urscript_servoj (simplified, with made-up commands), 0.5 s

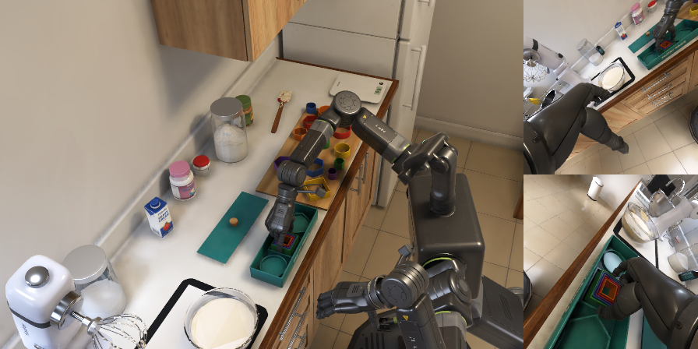R joints -54 146 66 102 119 -42 -13, 483 -33 35, 0 0 -100, 34 94 0, 44, tips 16 7 125, 15 87 125, 6 45 63, -10 42 56, -22 41 51. L joints 141 79 -67 107 112 -112 20, 303 374 283, 0 0 -100, -94 34 0, 96, tips 15 12 123, 21 -106 124, 4 -106 125, -13 -107 122, -28 -104 102. Torso joints 202. Base. Camera 372 1023 1331, 11 -72 -69, -99 -10 -6
right: servoj([-0.9490, 2.5546, 1.1488, 1.7838, 2.0804, -0.7299, -0.2246])
right: rq_move(138)
right: set_thumb([0.016, 0.007, 0.125])
right: set_index([0.015, 0.087, 0.125])
right: set_middle([0.006, 0.045, 0.063])
right: set_ring([-0.010, 0.042, 0.056])
right: set_little([-0.022, 0.041, 0.051])
left: servoj([2.4581, 1.3793, -1.1675, 1.8662, 1.9586, -1.9584, 0.3421])
left: rq_move(0)
left: set_thumb([0.015, 0.012, 0.123])
left: set_index([0.021, -0.106, 0.124])
left: set_middle([0.004, -0.106, 0.125])
left: set_ring([-0.013, -0.107, 0.122])
left: set_little([-0.028, -0.104, 0.102])
set_torso([0.202])
set_base([0.000, 0.000, 0.0000])

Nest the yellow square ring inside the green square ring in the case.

right: rq_move(97)
right: set_thumb([0.016, -0.004, 0.125])
right: set_index([0.015, 0.096, 0.125])
right: set_middle([0.006, 0.045, 0.071])
right: set_ring([-0.010, 0.040, 0.063])
right: set_little([-0.021, 0.039, 0.057])
set_base([0.000, 0.000, 0.0002])
